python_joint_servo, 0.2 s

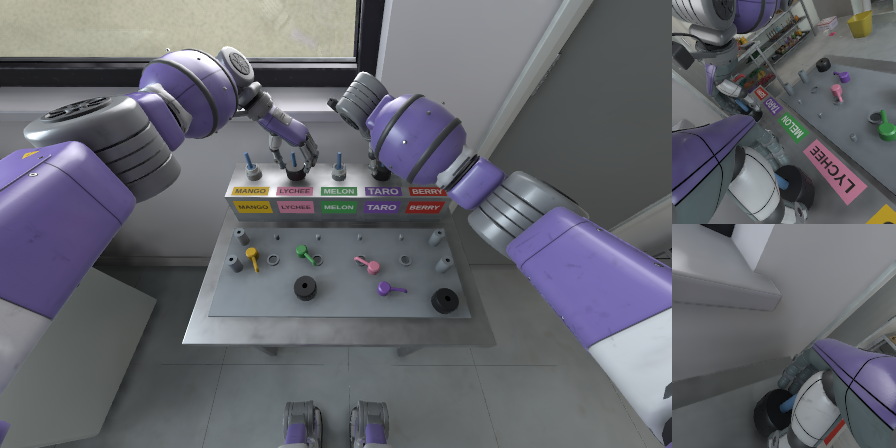R joints 86 14 -59 73 18 -105 92, 623 -118 144, 0 0 -100, 61 -79 0, 50, tips 9 14 124, 23 79 125, 5 80 126, -13 73 121. L joints 104 14 -82 27 118 -83 -92, 619 104 144, 0 0 -100, 18 98 0, 48, tips 18 -15 124, 21 -78 126, 4 -78 125, -13 -75 122. Torso joints 435. Base. Head 0 55. Camera 157 0 546, 57 0 -82, 0 -100 0
right.servo_j([1.502, 0.237, -1.034, 1.280, 0.306, -1.841, 1.600])
right.gripper.move(0.050)
right.move_thumb(0.009, 0.014, 0.124)
right.move_index(0.023, 0.079, 0.125)
right.move_middle(0.005, 0.080, 0.126)
right.move_ring(-0.013, 0.073, 0.121)
left.servo_j([1.819, 0.245, -1.434, 0.470, 2.061, -1.440, -1.614])
left.gripper.move(0.048)
left.move_thumb(0.018, -0.015, 0.124)
left.move_index(0.021, -0.078, 0.126)
left.move_middle(0.004, -0.078, 0.125)
left.move_ring(-0.013, -0.075, 0.122)
torso.move(0.435)
base.move(0.000, 0.000, 0.000)
head.move(0.001, 0.961)

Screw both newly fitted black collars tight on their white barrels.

right.servo_j([1.502, 0.237, -1.034, 1.279, 0.306, -1.841, 1.601])
right.gripper.move(0.060)
right.move_thumb(0.014, 0.009, 0.124)
right.move_index(0.022, 0.083, 0.125)
right.move_middle(0.005, 0.084, 0.126)
right.move_ring(-0.013, 0.083, 0.121)
left.servo_j([1.820, 0.244, -1.436, 0.469, 2.059, -1.440, -1.613])
left.gripper.move(0.060)
left.move_thumb(0.016, -0.009, 0.124)
left.move_index(0.021, -0.083, 0.126)
left.move_middle(0.004, -0.084, 0.125)
left.move_ring(-0.013, -0.084, 0.122)
head.move(-0.001, 0.960)
